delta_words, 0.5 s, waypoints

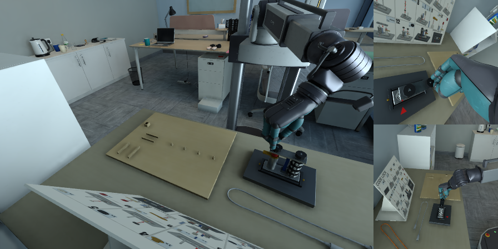R 225 327 342, -1 100 0, -99 -1 -17, 0, tips 7 44 118, 21 59 122, 7 53 120, -8 29 64, -17 31 56. Base. Camera 443, -3 59 81, 100 6 0

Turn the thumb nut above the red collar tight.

R right 5 down 4 near 4 ccw 1 open 37t511474504i502514501m500518503r499502511l500500510 B500500500
